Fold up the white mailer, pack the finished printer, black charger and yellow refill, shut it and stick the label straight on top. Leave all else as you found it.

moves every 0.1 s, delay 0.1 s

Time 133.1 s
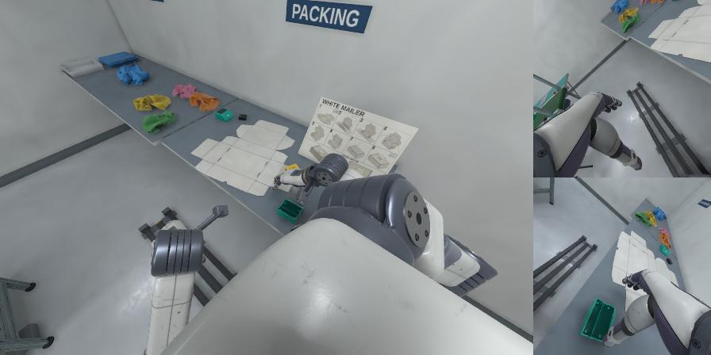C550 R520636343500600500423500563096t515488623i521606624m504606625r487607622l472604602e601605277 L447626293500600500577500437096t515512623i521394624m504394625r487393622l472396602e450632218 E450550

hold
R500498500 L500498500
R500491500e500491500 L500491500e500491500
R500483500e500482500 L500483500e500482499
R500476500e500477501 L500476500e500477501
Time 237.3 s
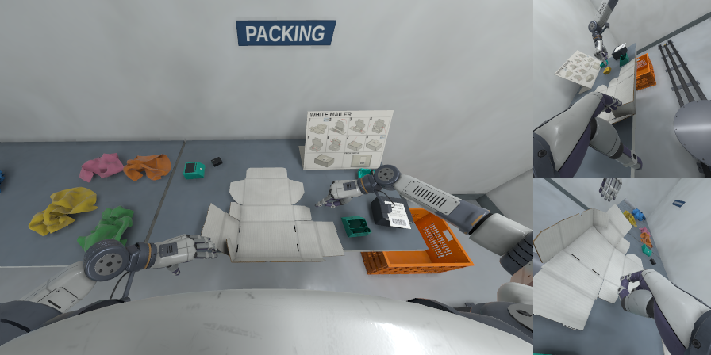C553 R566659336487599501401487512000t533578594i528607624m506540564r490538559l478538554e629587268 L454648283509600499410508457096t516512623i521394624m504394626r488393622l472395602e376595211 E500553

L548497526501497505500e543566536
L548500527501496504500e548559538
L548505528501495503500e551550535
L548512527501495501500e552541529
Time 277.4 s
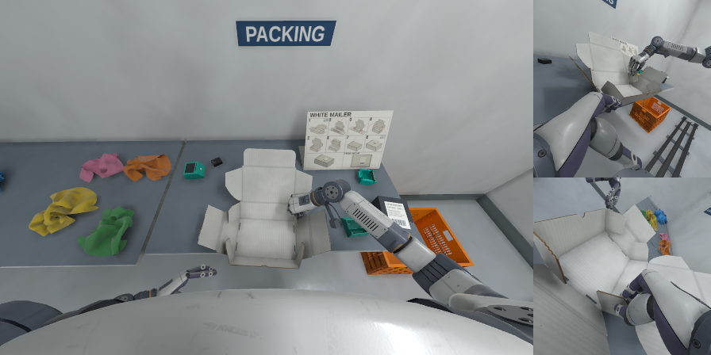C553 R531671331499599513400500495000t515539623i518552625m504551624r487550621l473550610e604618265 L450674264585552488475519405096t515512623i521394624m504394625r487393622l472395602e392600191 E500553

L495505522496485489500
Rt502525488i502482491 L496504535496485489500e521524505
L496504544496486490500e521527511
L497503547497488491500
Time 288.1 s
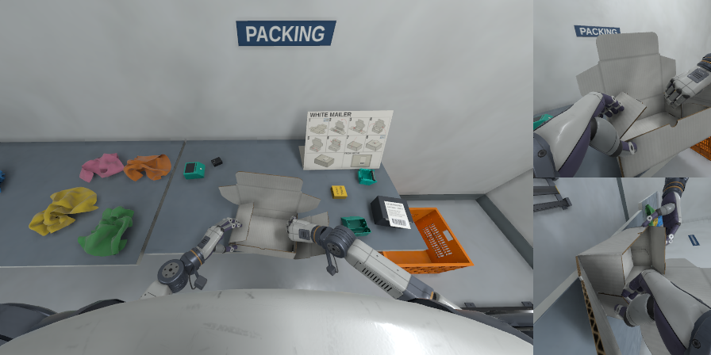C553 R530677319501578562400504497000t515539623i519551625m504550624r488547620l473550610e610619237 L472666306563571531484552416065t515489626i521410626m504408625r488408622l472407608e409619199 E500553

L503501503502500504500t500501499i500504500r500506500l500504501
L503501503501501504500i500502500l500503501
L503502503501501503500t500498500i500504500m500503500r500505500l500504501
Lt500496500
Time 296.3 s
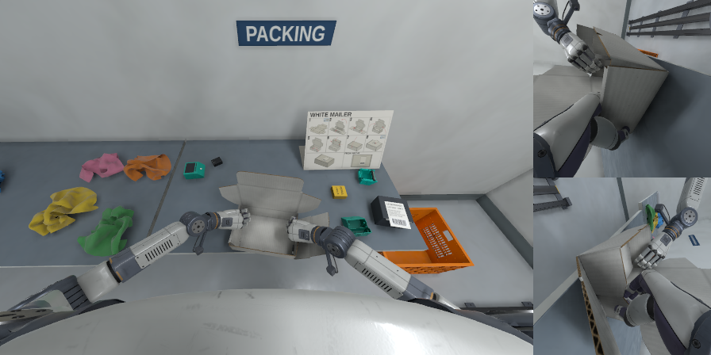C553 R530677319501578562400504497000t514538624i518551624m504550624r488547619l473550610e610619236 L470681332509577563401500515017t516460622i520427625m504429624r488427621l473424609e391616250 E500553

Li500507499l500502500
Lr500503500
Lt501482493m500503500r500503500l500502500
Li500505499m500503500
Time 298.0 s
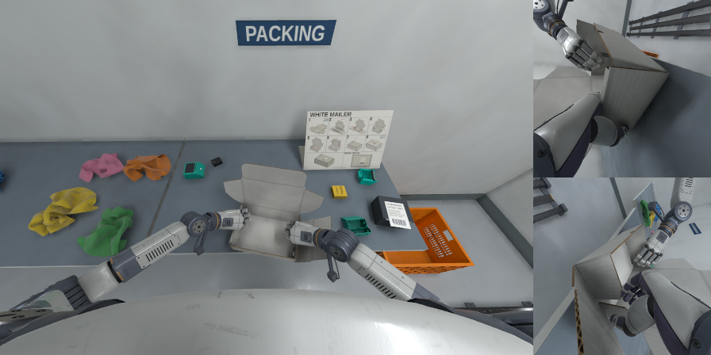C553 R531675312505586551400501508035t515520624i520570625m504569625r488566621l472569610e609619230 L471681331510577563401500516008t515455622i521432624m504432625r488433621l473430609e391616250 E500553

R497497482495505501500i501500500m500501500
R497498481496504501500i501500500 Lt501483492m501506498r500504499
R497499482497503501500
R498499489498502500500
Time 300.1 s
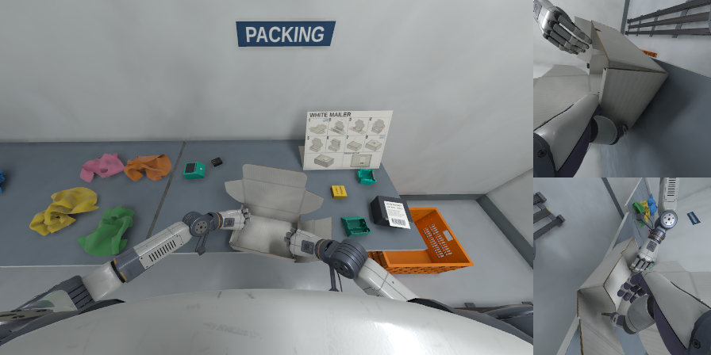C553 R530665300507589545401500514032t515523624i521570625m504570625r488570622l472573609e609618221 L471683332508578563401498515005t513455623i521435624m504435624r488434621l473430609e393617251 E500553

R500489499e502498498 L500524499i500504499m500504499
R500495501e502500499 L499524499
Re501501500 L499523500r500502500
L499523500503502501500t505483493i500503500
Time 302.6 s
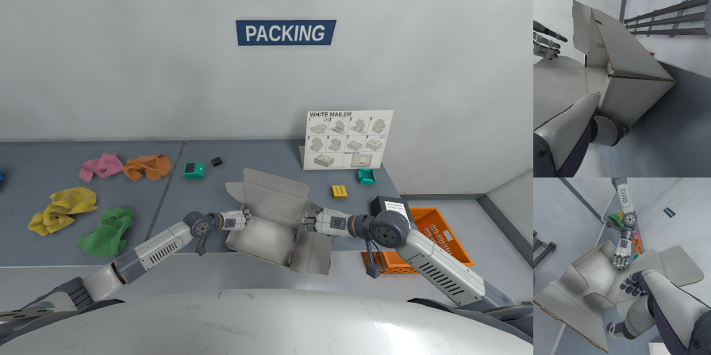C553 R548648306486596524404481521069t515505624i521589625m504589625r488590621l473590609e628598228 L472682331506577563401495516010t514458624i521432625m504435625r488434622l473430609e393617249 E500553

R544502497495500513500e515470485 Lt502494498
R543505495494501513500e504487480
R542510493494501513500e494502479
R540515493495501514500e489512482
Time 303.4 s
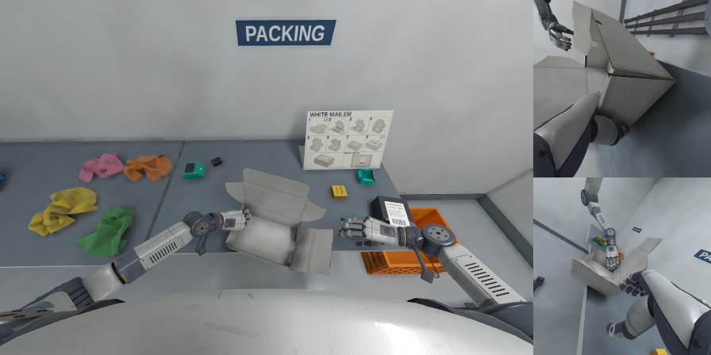C553 R575661302449584516420446527069t515505624i521589625m504589625r488590621l473591609e622603217 L472682331507577563401495516010t514458624i521431625m504434625r488434622l473430609e393617249 E500553

R498525498503500506500
R498510500
hold
R500500500
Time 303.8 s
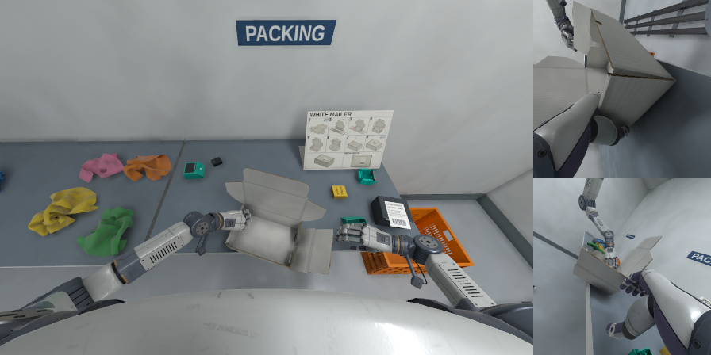C553 R574667302444581518423441525069t515505624i521589625m504589625r488590621l473591609e618609218 L472682331506577563401495516010t514458624i521431625m504434625r488434622l473430609e393617249 E500553

hold
hold
hold
R500500498 L501500499
R501500497
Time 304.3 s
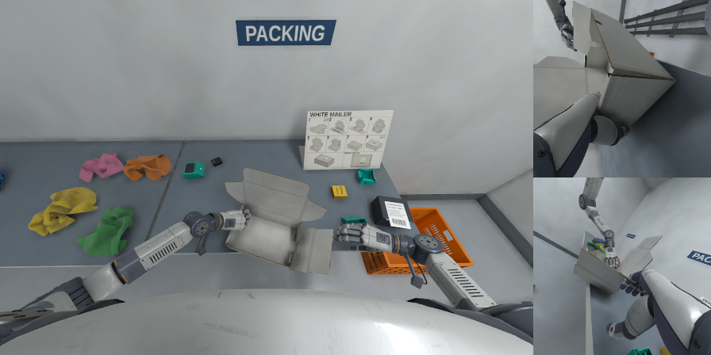C553 R575667301444581518423442525069t515505624i521589625m504589625r488590621l473591609e618608218 L472682331507577563401495516010t514458624i521431625m504434625r488434622l473430609e393617249 E500553

hold
R500500499 L500500499
hold
hold
hold
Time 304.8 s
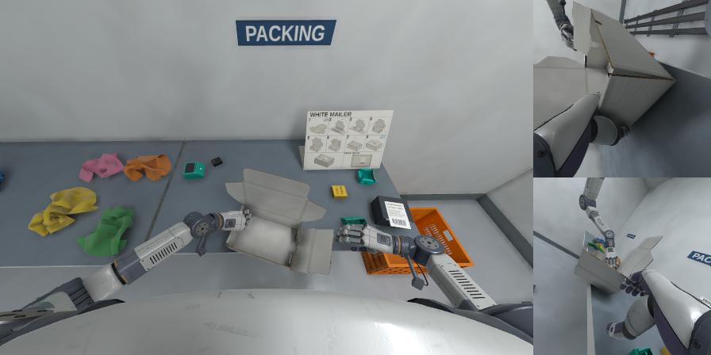C553 R575667301444581518423442525069t515505624i521589625m504589625r488590621l473591609e618608217 L472682331506577563401495516010t514458624i521431625m504434625r488434622l473430609e393617249 E500553

L499500500t502489496i500503500m500502500
L497500503500497500500t503480491i500508498m500505498r500504499
R500499501 L494500505500494500500t504474487i499511497m501507498l500501500
R498499507500499500500 L493500506500492499500t504475488r500505498
R497499514500497500500 L493500507500492499500r500506498
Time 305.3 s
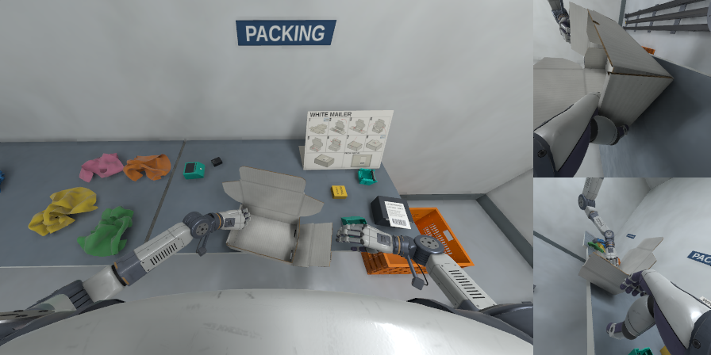C553 R574667302444581518423442525069t515505624i521589625m504589625r488590621l473591609e618609218 L470682332502577564401495509005t515455623i520436624m504435625r488435622l473431609e394619247 E500553

R496500520500495500500e502505525 L492500507500492500500m500507497r500505498
R495500525500494500500e502505530 L492500507500492500500l499501500
R494499527500494500500 L492500507500492500500i500508498
R493499527500494499500 L492500507500492500500r500504499
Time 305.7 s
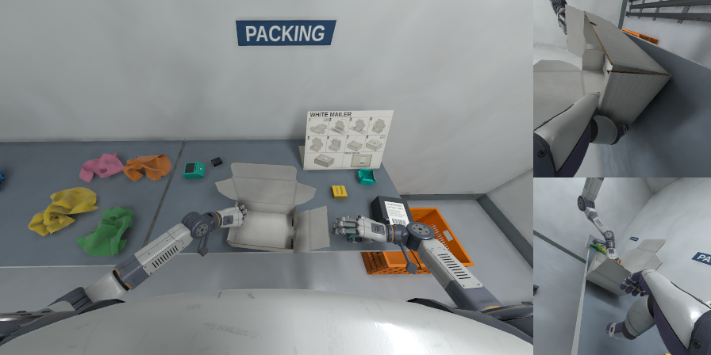C553 R572667311443581513421441519069t515505624i521589625m504589625r488590621l473591609e618611230 L466682335494577563400495497004t515455623i520436624m504435624r488435621l472432609e397621244 E500553

R493499526500494499500 L492501507501492499500
R493498526500494499500 L492501506501492499500
R493498526500494500500 L492500507501492500500t502477489l500501500
R494499525499494500500 L492501507500492500500
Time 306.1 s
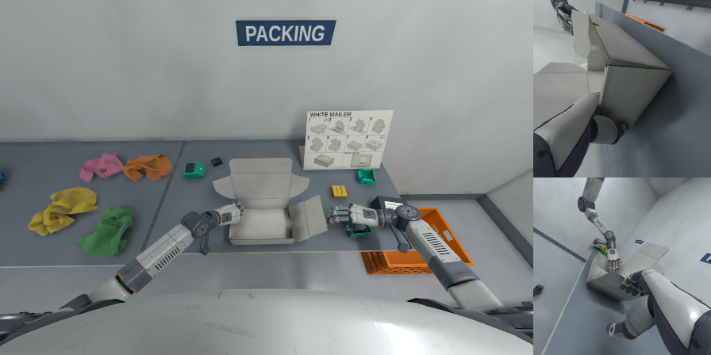C553 R569666322443582508419442511069t515505624i521589625m504589625r488590621l473591609e615614244 L462682338487577563401495486004t515454623i520435624m504435624r487435622l472432609e400624241 E500553

R494500522499494499500 L492501507500492500500
R495499519500495499500 L492501507500492500500
R497499511 L495501504
Lt502478489m500508498l500501500
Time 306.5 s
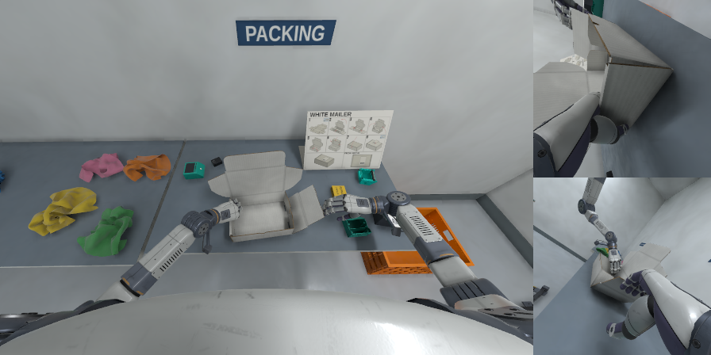C553 R567666329443582504418443506069t515505624i521589625m504589625r488590621l473591609e612615254 L459682340481577561403495477004t515454623i520435624m504435624r487435622l472433609e404626239 E500553

hold
hold
hold
L499501501500502500500t501479489l500501500
R498500501 L499501500500505500500
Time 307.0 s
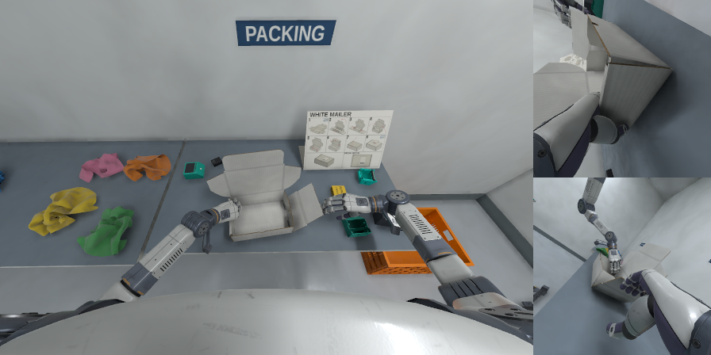C553 R567666329443582504418443506069t515505624i521589625m504589625r488590621l473591609e612615254 L459682340481577561403495477004t515454623i520435624m504435625r487435622l472434609e403626239 E500553

R491501503500500502500 L499501500501506499500t501480490i500508498
R483502505500500504500 L499502500501506499500
R478501505500500504500 L499501500500507500500
R477499504 L499502500500507500500
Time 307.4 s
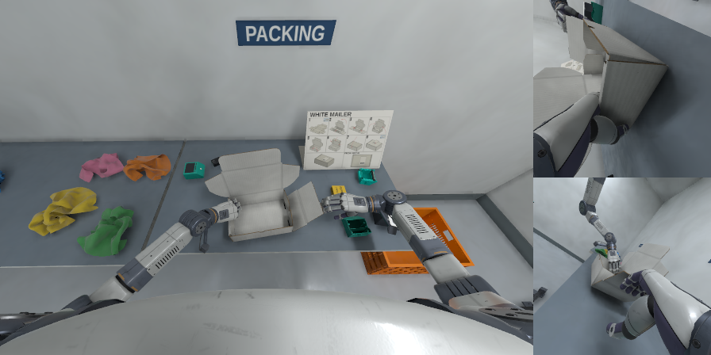C553 R562666331440580504420440506069t515505624i521589625m504589625r488590621l473591609e609618255 L459682340486577562401495484004t515455623i520435624m504436625r487437621l472434609e398622243 E500553

R476493503501499501500
R475488502500498499500e499500502 L500503499t499480491m501505498l500501500
R475486503500497498500e501498505
R475487503500496497500
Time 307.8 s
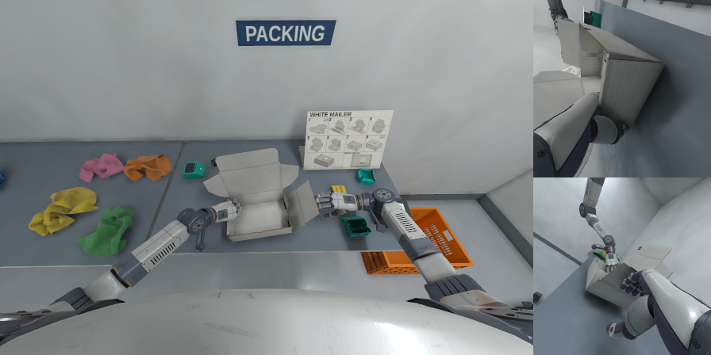C553 R552663332440580503420440505069t515505624i521589625m504589625r488590621l473591609e608618256 L459682341489577563401495489004t515455623i520435624m504436625r488438621l472435609e396621245 E500553

R474490502500496496500
R473493502500496496500
R472494502500496495500
R471495501500497493500
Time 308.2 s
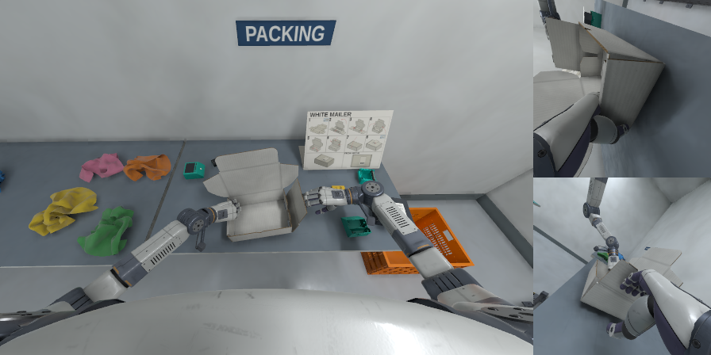C553 R541659332444583500417444500069t515505624i521589625m504589625r488590621l473591609e606619260 L459682341489577563401495489004t515455623i520435624m504436625r488438621l473435609e396621245 E500553

R471497501500498491500
R472500500500499489500
R473504500500500486500 Lt498480490r500501500
R473508500501501484500
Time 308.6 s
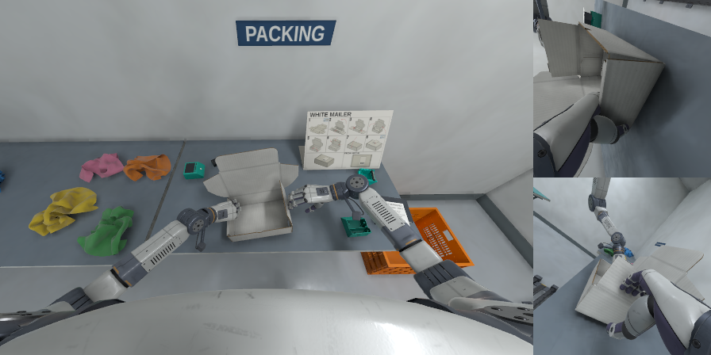C553 R530659332457590498410457497067t515505624i521585625m504588625r488590621l473591609e604618264 L459682341489577563401495489004t515455623i520435624m504436625r488438621l473435609e396621245 E500553

R474512500504501483500i499506500
R476514499506501483500i500507500 L500503500
R480516499507501483500i500507500
R485517499507501485500
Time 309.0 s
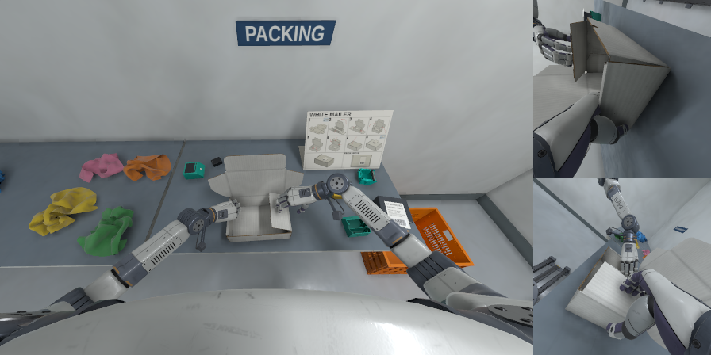C553 R521664332480598505402480496069t515505624i521588626m504588625r488590621l473591609e600619268 L459682341489577563401495489004t514455623i520436624m504436625r487436622l473435609e397621245 E500553

R492512500504501490500
hold
hold
hold
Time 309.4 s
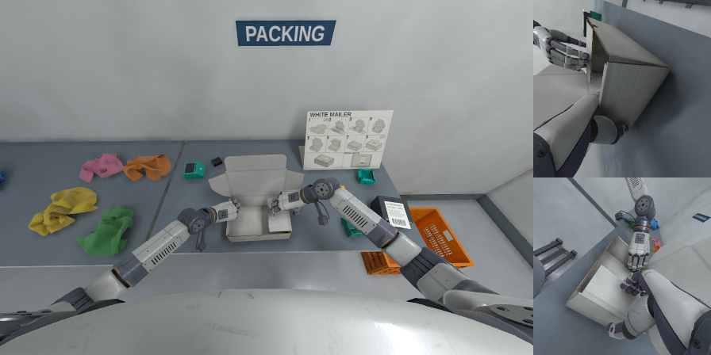C553 R519667332491599510400491497071t515505624i521592625m504589625r488590621l473591609e599619269 L459682341489577563401495489004t514455623i520436624m504435625r487436622l473435609e397621245 E500553

R499505504504497499500t500506500i500496500m500495500r500495500l500494501
R498508507507495499500i500495500
R497510508509497498500t500506500i500495500r500495500l500495500
R498509508509500498500t500505500i500495500m500495500r500495500l500497500
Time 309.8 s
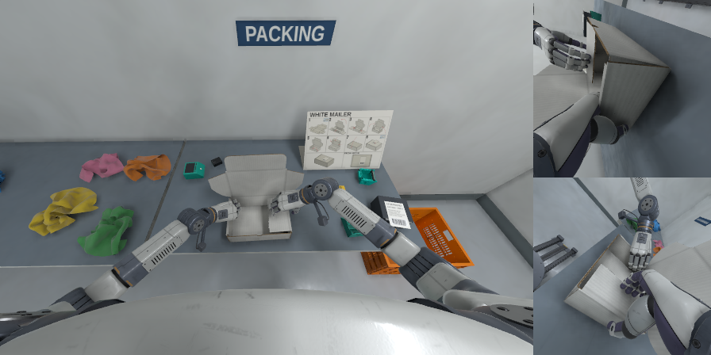C553 R518669333491598516401493492062t515510624i521589625m504585625r488585621l473585610e598620269 L459682341489577563401495489004t514455623i520436624m504435625r487436622l473435609e397621245 E500553

R499509507510500498500t500504500i500495500m500495500r500495500l500496500
R500509508510500499500t499504500i500494500m500495500r500495500l500496500
R500510508511501499500t499504500i500494500m500495500r500495500l500496500 Lm500507497r501503499
R500510507511501499500t500504500i500494500m500495500r500495500l500497500
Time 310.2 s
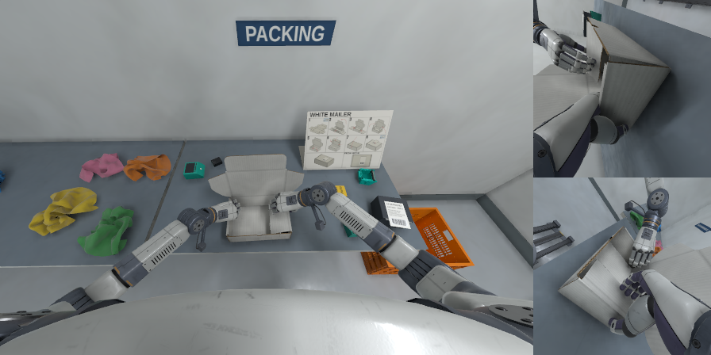C553 R518673337493595530400495491053t515514624i521585625m504580625r488580621l473580609e598621266 L459682341489577563401495489004t514455623i520436624m504435625r487436622l473435609e397621245 E500553

R501510506511500499500i499500500m500501500r500495500l499496500
R502510505511501499500t500503500i500501500r500495500
R504511505511501498500t500503500r500495500l500496500
R504510505512501498500t500503500r500495500l500496500
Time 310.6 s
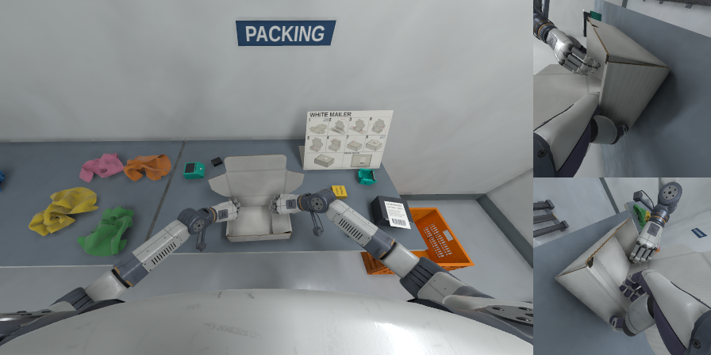C553 R519677340495588546400498492049t515518624i521585625m504580625r488573621l472576609e598622262 L459682341489577563401495489004t514455623i520436624m504436624r488436621l473435609e397621245 E500553

R505510505511501499500t500504500r500495500l500495500
R505508504510501500500r500495500l500496500
R506507504508501500500t500503500r500495500l500495500
R505506504507500500500t500503500r500501500l500495500
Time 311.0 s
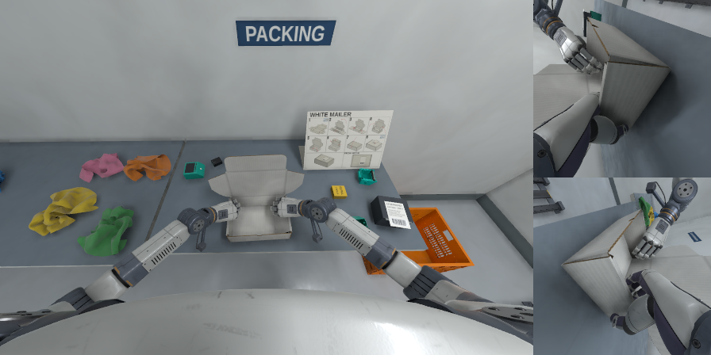C553 R520679342495582558400499493046t515522624i521586625m504580625r488569622l472571609e599623258 L459682341489577563401495489004t514455623i520436624m504436624r488436621l473435609e397621245 E500553

R505505505505500500500t500503500r500501500l500495500
R505504504504500500500t500503500l500494500
R505503503t500503500l500494500
R504502503t500503500l500494500
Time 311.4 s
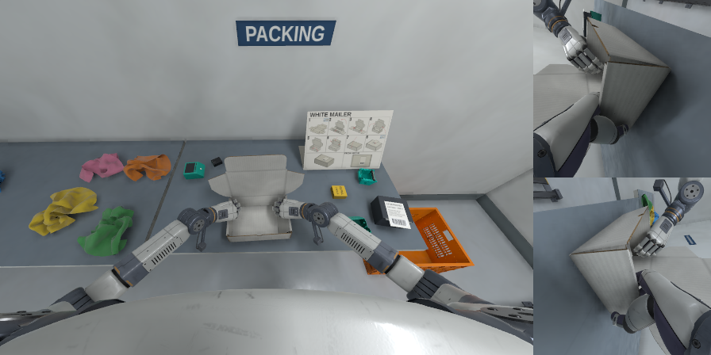C553 R522680343495577564400500492043t515525624i521585625m504580625r487572622l472564609e600623257 L459682341489577563401495489004t514455623i520436624m504436624r488436621l473435609e397621245 E500553

R504501503500501500500t499500500r500499500
R504501502t500507498i499494500m500498500r500505499l501516499
R504501502t501516495i499489499m500494499r500504499l501516499
R504501502t502523492i499485499m500492499
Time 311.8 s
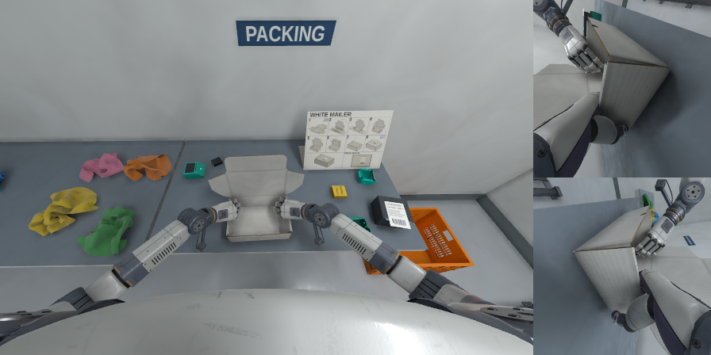C553 R523681343495576564400500493037t515529623i521584625m504580625r487575622l472570610e601623257 L459682341489577563401495489004t514455623i520436624m504436624r488436621l473435609e397621245 E500553

Rr500498500
Rt501511496i500487498m500493499l500498500
Ri500487498m500493499r500497500l500498500
Rt501510497i500487498r500497500
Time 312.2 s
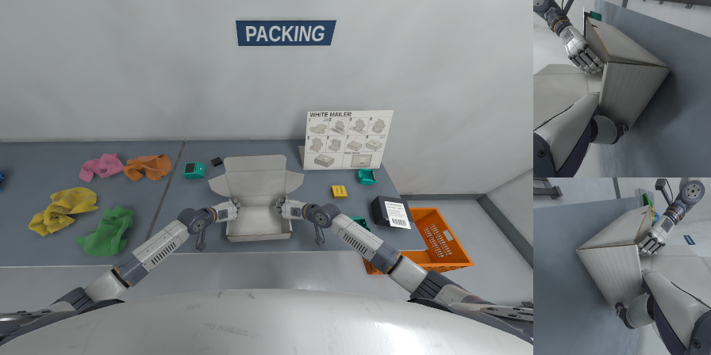C553 R524681343495577564400500493021t516542620i521579625m504576625r487574621l473577609e601622257 L459682341489577563401495489004t514455623i520436624m504435624r488436621l473435609e397621245 E500553

Rm501493499r500497500l500498500
Rt501511496i500487498
Ri500486498m500492498r500497500
R501500502500500501500t502515494i499484498m500491498r500496499l500498500
R501500501500500503500t502516493
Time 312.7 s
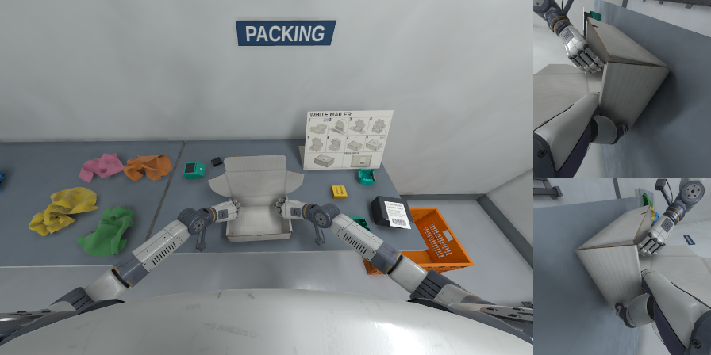C553 R524681343495577564400499493020t516542621i521578625m504575625r487572622l473575609e602622257 L459682341489577563401495489004t514455623i520436624m504436624r488436621l473435609e397621245 E500553

R501499501499500505500t502517492i499484497m500491498 Lt499481491i501508497r500502500
R501499502499500507500t502518492i500484497m500491498l500498500
R500499502499500507500
R500499501500500507500m500491498
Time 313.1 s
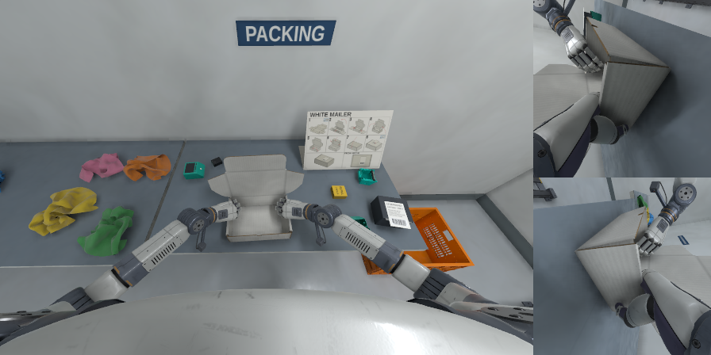C553 R524681343489577563401492492017t516542621i521575625m504573625r487571621l473573609e604620258 L459682341489577563401495489004t514455623i522436624m504436624r488435622l473435609e397621245 E500553

R500499501500500506500t502519491l500499500 Li499507498r500503499
hold
hold
hold
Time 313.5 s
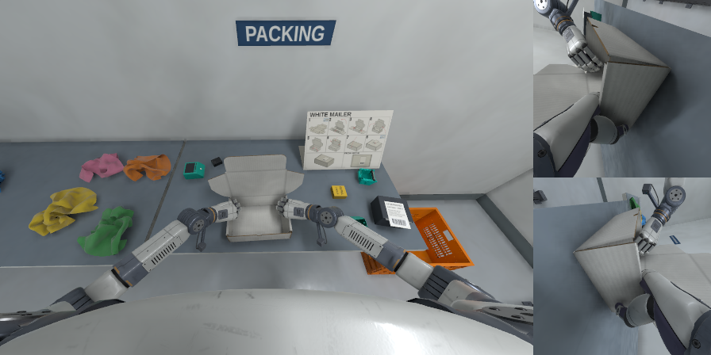C553 R523681343485576563401487493016t516542621i522573625m504573625r487571621l473571609e605619259 L459682341489577563401495489004t514455623i521436624m504436624r488436622l473435609e397621245 E500553

R500500500497500499500
R500502500493500497500
R500504500491500495500
R500505499491500495500t503520491i499487497m501491497l499499500
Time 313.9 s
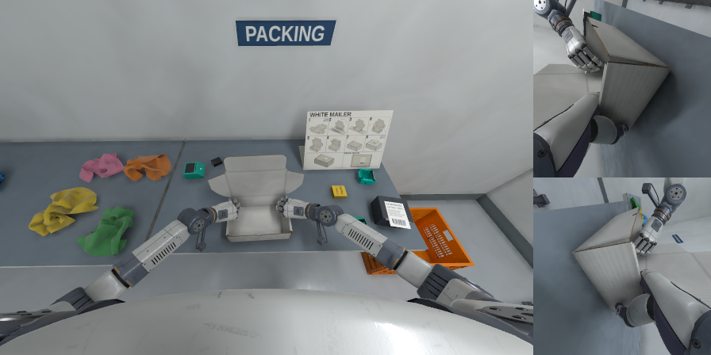C553 R524681343487580558401489493016t516543621i521573625m504573625r487571621l473571609e604619261 L459682341489577562401495489004t514455623i521436624m504436624r488435622l473435609e397621245 E500553

R500507498491499494500
R501509497490499494500
R501511496490500494500t503520490l500498500
R501512496490500494500
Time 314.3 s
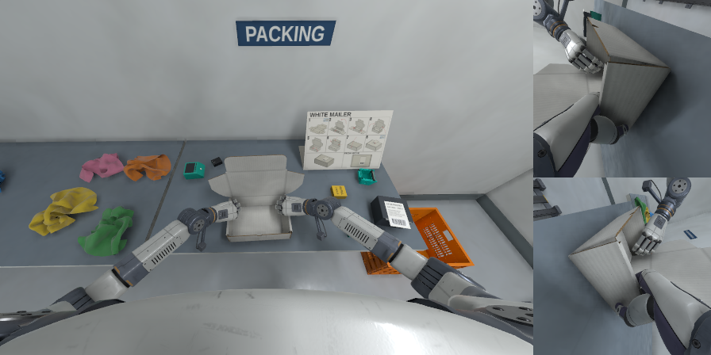C553 R524681343493587549400495493016t515543621i520574625m504572624r487571621l472571609e602619265 L459682341489577562401495489004t514455623i521436624m504435624r488435622l472435609e397621245 E500553

R502512495492499498500
R503511495495499503500t503519491i501485497l500501500
R503511495496499505500
R503510495497500505500
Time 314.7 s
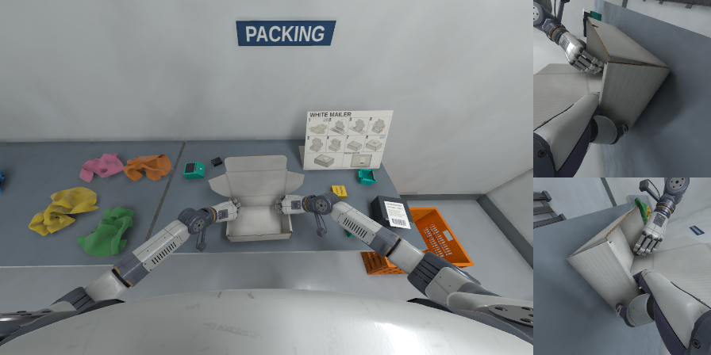C553 R524682343490590543401492493015t514543621i520573625m504573624r487571621l472570609e602619266 L459682341489577562401495489004t514455623i521436624m504435624r488435622l472435609e397621245 E500553

hold
Rt505519491l500499500
R501509496498499499500l500498500
hold
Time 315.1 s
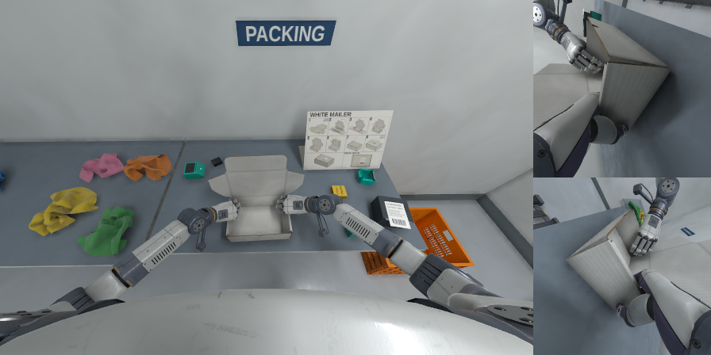C553 R524682343487589543401489494015t514543621i520573625m504573625r487572621l472570609e603619265 L459682341489577562401495489004t514455623i521436624m504435624r488435622l472435609e397621245 E500553

Rl500499500
hold
hold
R501507496
R501506496498500501500
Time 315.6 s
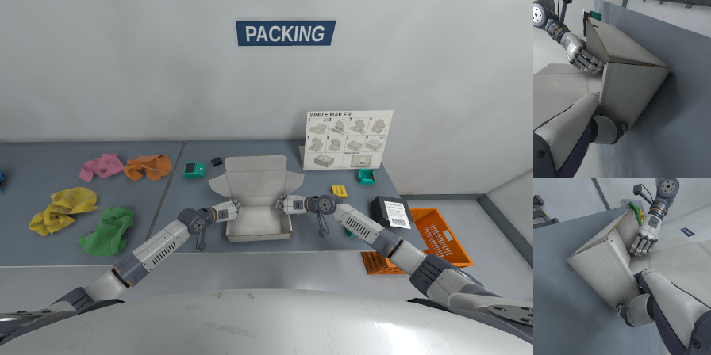C553 R524681343487589543401489493015t514543621i520573625m504573625r487572621l472570609e603619265 L459682341489577562401495489004t514455623i521436624m504435624r488435622l472435609e397621245 E500553

R501505497499500503500
R501504497501500504500
R501503497502500505500
R501503498502500507500m500491498r501496499l500497500
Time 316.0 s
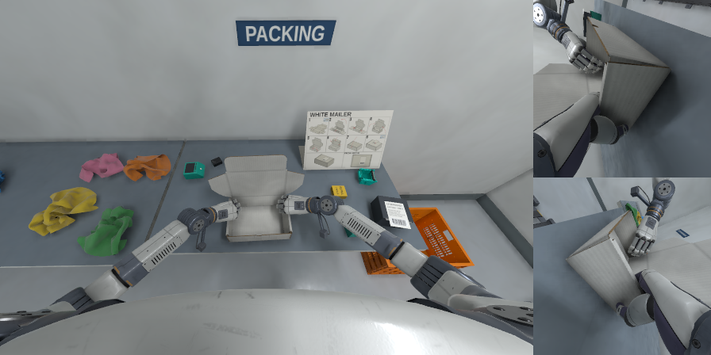C553 R524682342482588545402483493012t514544621i521571625m504571624r487571621l472571609e603619263 L459682340489577562401495489004t514455623i521436624m504435624r488435622l472435609e397621245 E500553

R500502498503501508500
R500502499503501507500
R500501499502501505500i499492497r500496499
Ri499493498l501496499 Lt501481491i500508498m500507497r501503499
